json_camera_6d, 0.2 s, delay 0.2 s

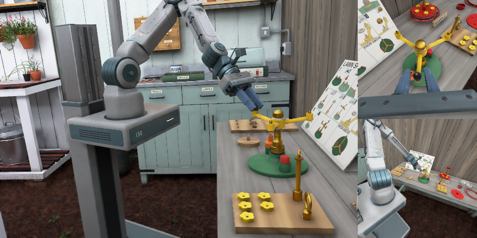R 233 -41 889, 51 77 -39, -77 21 -60, 28. Base. Camera 365, -7 -97 -25
{"arm": {"position": [0.233, -0.041, 0.889], "rotation": [0.380, -0.605, -0.699, -0.771, 0.210, -0.601], "gripper": 0.028}, "base": [0.000, 0.000, 0.000]}

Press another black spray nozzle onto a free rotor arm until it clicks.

{"arm": {"position": [0.217, -0.063, 0.919], "rotation": [0.404, -0.611, -0.681, -0.743, 0.215, -0.634], "gripper": 0.028}, "base": [0.000, 0.000, 0.000]}
